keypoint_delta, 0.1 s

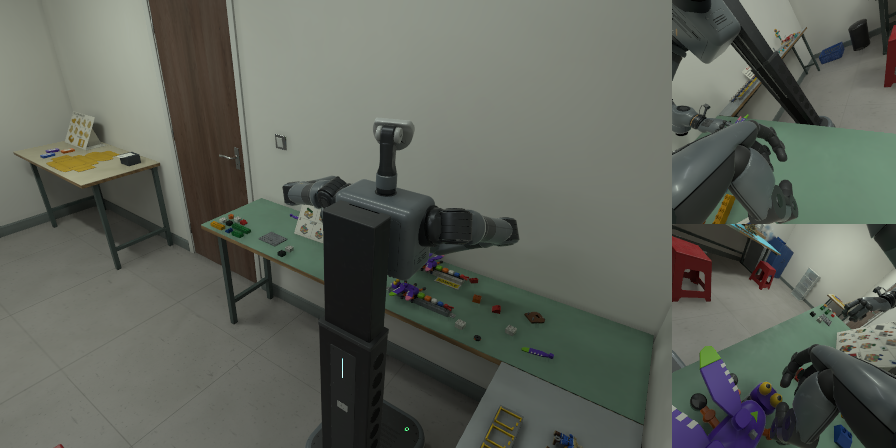R 268 1041 1491, -1 100 -1, -91 -1 42, 10, tips 18 28 108, 26 64 109, 6 44 75, -13 40 67. L -49 965 1779, 0 100 -2, -29 2 96, 13, tips 17 -26 108, 26 -67 109, 6 -44 75, -13 -41 67. Base. Camera 1889, 0 46 89, 100 0 0

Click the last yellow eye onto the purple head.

R500499499494500503505500498t500504500i500494500m500500500r500500500 L500500500502500496499500504t500501501i500500500m500500500r500500500 B500500500
